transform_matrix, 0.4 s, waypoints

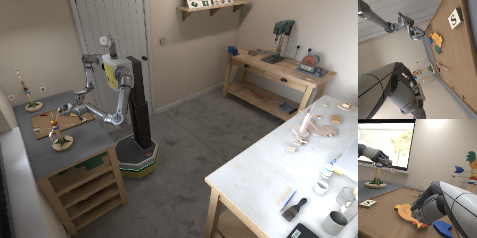R 402 -247 936, 40 50 -77, 89 -1 46, 0, tips 18 45 134, 26 55 136, 7 53 135, -11 45 65. L 615 27 1066, 85 -44 -30, 43 90 -10, 24, tips 15 -23 122, 17 -77 124, 7 -48 68, -11 -46 60. Base. Camera 750 1804 2081, -50 -63 -59, -78 62 0
right matrix: -0.223 0.888 0.401 0.402 0.864 -0.010 0.503 -0.247 0.450 0.459 -0.766 0.936; gripper: 0.000; thumb: 0.018 0.045 0.134; index: 0.026 0.055 0.136; middle: 0.007 0.053 0.135; ring: -0.011 0.045 0.065
left matrix: -0.310 0.435 0.845 0.615 0.049 0.895 -0.443 0.027 -0.949 -0.096 -0.299 1.066; gripper: 0.024; thumb: 0.015 -0.023 0.122; index: 0.017 -0.077 0.124; middle: 0.007 -0.048 0.068; ring: -0.011 -0.046 0.060
base: 0.000 0.000 0.000

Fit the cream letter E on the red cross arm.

right matrix: -0.223 0.888 0.402 0.402 0.865 -0.009 0.501 -0.247 0.449 0.460 -0.766 0.936; thumb: 0.018 0.047 0.133; index: 0.025 0.052 0.135; middle: 0.007 0.053 0.134; ring: -0.011 0.045 0.064
left matrix: -0.252 0.424 0.870 0.625 0.039 0.902 -0.429 0.040 -0.967 -0.074 -0.244 1.069; gripper: 0.009; thumb: 0.016 -0.034 0.120; index: 0.019 -0.065 0.120
